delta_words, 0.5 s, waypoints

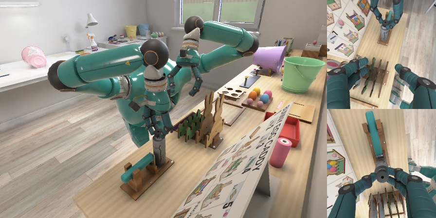R -24 337 442, 0 100 0, -65 0 76, 18, tips 0 -18 145, 12 17 147, -12 18 147. L 63 272 604, -20 86 -46, -90 3 44, 59, tips 0 39 145, 12 -37 146, -12 -37 146. Base. Camera 1261, -1 50 87, 100 3 0

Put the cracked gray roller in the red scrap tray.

R left 5 up 19 near 2 tipaway 0 close 14t500512495i500490497m500488496 L left 10 down 7 near 14 close 2t500499500i500501500m500501500 B500500500
